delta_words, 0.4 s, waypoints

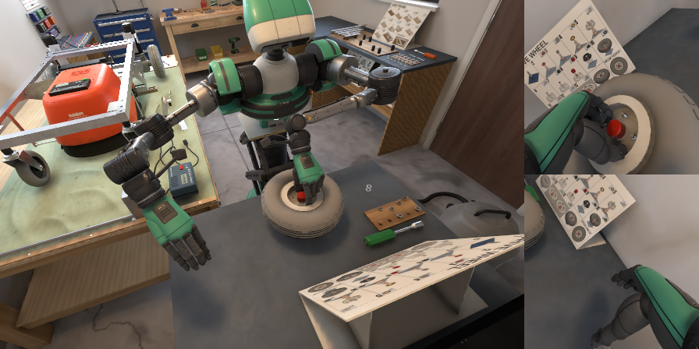R -202 496 304, 0 100 0, 74 0 -68, 95, tips 15 -8 124, 21 102 126, 4 102 125, -12 103 122, -27 100 104. L 86 582 509, -2 100 -7, -34 5 94, 35, tips 16 -12 125, 15 -82 125, 7 -44 75, -10 -40 66, -22 -39 60. Base. Camera 690, -5 69 73, 100 7 0

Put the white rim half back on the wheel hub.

R right 0 open 1t500499500i500501499m500500500l500501499 L left 1 away 2 close 25t501480496i502521497m500500497r500500497l501500497 B500500500
